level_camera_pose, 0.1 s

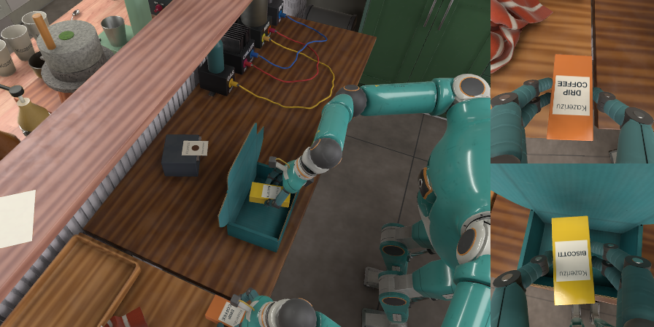R 69 881 572, -50 86 10, 18 -1 98, 44, tips 0 -31 145, 12 30 146, -12 30 147. L -32 929 261, -55 79 25, 41 0 91, 49, tips 0 33 145, 12 -33 146, -12 -33 146. Base. Camera 1808, 0 79 61, 100 0 0
R517720393450586510518499598044t500500500i500500500m500500500 L492732315445579525541500591049t500500500i500500500m500500500 B500500500

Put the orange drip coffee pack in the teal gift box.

R513723390450586513524499597030t500512497i500488497m500491498 L492732315445579525541500591035t500487497i500511498m500510498
